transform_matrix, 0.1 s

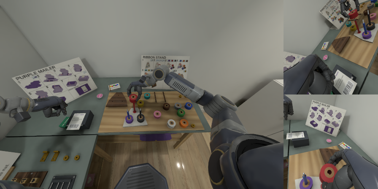R 511 -18 191, -26 31 -91, 77 64 0, 47, tips 14 13 124, 23 75 125, 6 76 126, -11 43 56, -22 42 51. L 433 350 211, 0 -1 -100, -82 57 -1, 0, tips 21 -44 80, 18 -48 124, 6 -44 75, -10 -40 66, -23 -38 59. Base. Camera 112 -11 640, 67 -10 -73, -15 -99 0
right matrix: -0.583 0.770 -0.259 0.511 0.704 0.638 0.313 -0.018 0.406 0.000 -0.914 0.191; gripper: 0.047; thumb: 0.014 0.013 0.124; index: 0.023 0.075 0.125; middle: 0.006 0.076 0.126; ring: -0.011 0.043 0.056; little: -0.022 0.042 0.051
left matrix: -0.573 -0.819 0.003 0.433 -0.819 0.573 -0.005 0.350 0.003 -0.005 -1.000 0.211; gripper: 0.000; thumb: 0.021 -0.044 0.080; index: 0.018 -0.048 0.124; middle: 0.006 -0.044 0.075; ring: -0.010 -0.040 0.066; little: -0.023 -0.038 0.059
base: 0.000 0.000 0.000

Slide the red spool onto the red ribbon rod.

right matrix: -0.585 0.770 -0.254 0.511 0.708 0.638 0.303 -0.019 0.395 -0.002 -0.919 0.189; gripper: 0.033; thumb: 0.014 0.026 0.122; index: 0.023 0.070 0.124; middle: 0.006 0.068 0.123; ring: -0.011 0.044 0.056; little: -0.022 0.042 0.050
left matrix: -0.573 -0.819 0.003 0.433 -0.819 0.573 -0.006 0.350 0.003 -0.006 -1.000 0.211; index: 0.018 -0.048 0.125; ring: -0.010 -0.041 0.066
